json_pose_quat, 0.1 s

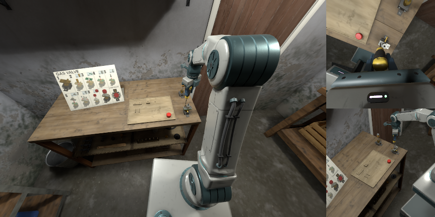R 543 27 219, 0 -1 -100, 66 -75 1, 32. Camera -1 156 691, 64 4 -77, 7 -100 0
{"arm": {"position": [0.543, 0.027, 0.219], "rotation": [0.004, 0.937, 0.350, -0.001], "gripper": 0.032}}

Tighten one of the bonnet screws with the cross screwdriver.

{"arm": {"position": [0.543, 0.028, 0.215], "rotation": [0.000, 0.997, 0.074, -0.001], "gripper": 0.023}}
